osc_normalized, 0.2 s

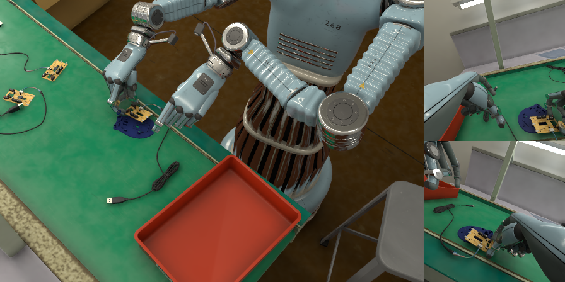R 358 -392 19, 17 29 -94, 96 -25 9, 8, tips 17 66 127, 17 112 127, 7 68 78, -10 63 59, -22 63 51. L 410 -241 120, -3 -42 -91, -99 12 -2, 38, tips 16 -46 128, 16 -133 128, 6 -69 82, -9 -63 72, -20 -60 63. Camera 961 79 955, -53 -19 -83, -41 91 5

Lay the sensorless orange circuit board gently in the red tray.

[0.000, -0.001, 0.013, 0.000, 0.000, 0.000, 1.00, 0.000, -0.022, 0.006, -0.008, 0.026, 0.007, 0.000, 0.000, 0.000, 0.000, 0.000, 0.000, 0.000, 0.000, 0.000, 0.000, 0.000, 0.000, 0.000, 0.000, 0.000, 0.29, 0.000, 0.000, 0.000, 0.000, 0.000, 0.000, 0.000, 0.000, 0.000, 0.000, 0.000, 0.000, 0.000, 0.000, 0.000]
